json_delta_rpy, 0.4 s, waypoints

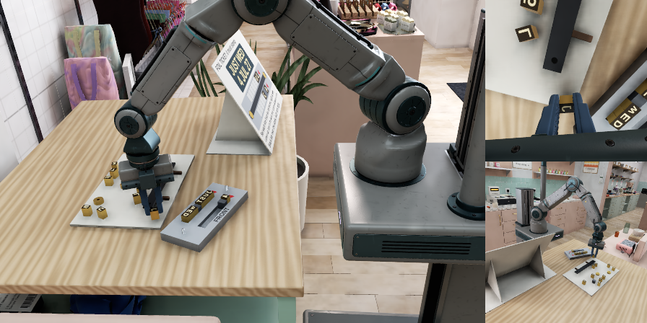R 585 105 42, 0 1 -100, -94 -34 0, 17. Base. Camera 253 916 629, 13 -86 -49, -99 -11 -6

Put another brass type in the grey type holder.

{"arm": {"position": {"x": -14.7, "y": -3.7, "z": 40.5}, "rotation": {"roll": 0.0, "pitch": -0.1, "yaw": 17.1}, "grip": 0.09}}
